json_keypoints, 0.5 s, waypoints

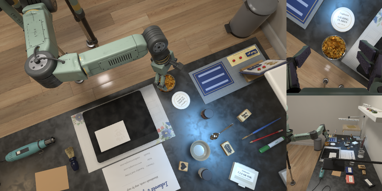R 765 279 124, 32 14 -94, 40 -92 0, 104. Base. Camera 926 38 886, -20 13 -97, 57 82 -1
{"arm": {"points": [726.6, 262.5, 236.5, 740.0, 336.1, 124.0, 789.9, 222.4, 124.0]}, "base": [0.0, 0.0, 0.000]}

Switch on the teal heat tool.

{"arm": {"points": [695.8, 130.8, 257.4, 737.8, 201.9, 150.5, 743.4, 78.2, 142.4]}}
